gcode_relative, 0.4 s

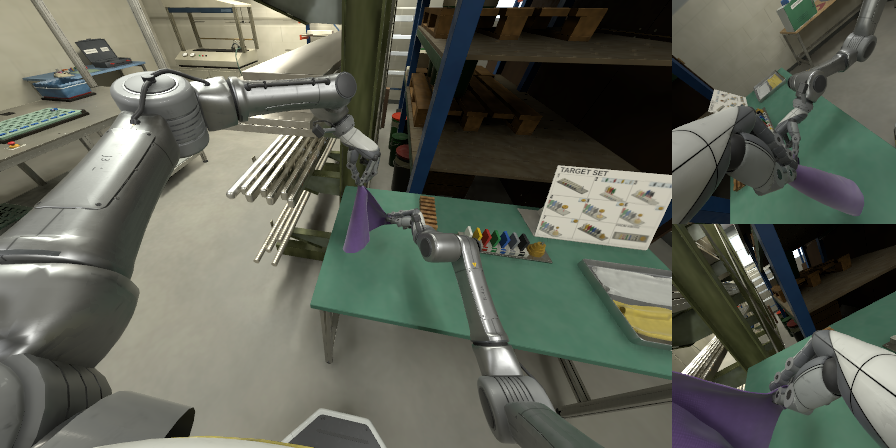R 738 -75 195, 44 76 -49, 86 -50 0, 0, tips 17 43 135, 27 53 135, 4 52 136, -11 46 60. L 707 39 356, -1 0 -100, 9 100 0, 0, tips 17 -41 134, 25 -50 134, 8 -50 135, -11 -47 60. Base. Head 10 44. Camera 138 14 728, 70 13 -70, 18 -98 0

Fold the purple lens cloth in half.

T1 G91 G1 X-6.1 Y-13.1 Z10.9 A-6.6 B3.8 C3.3 S0.4
T2 G91 G1 X-3.9 Y4.7 Z-5.2
